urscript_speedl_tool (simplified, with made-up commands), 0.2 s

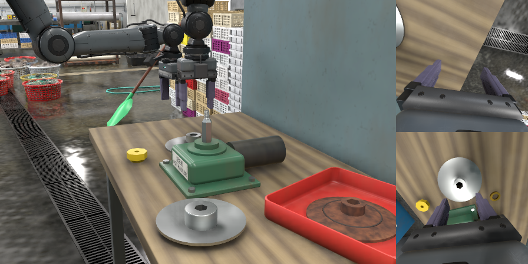R -4 257 1069, 0 100 0, 96 0 28, 63. L -86 299 1322, 0 100 0, -52 0 85, 94. Camera 380, 0 30 95, 100 0 0

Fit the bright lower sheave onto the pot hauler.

right: speedl(in_tool([0.062, -0.016, 0.125, 0.02, -0.02, -0.07]), a=5)
right: rq_move(84)
left: speedl(in_tool([0.000, 0.000, 0.000, 0.00, 0.00, 0.00]), a=5)
left: rq_move(0)
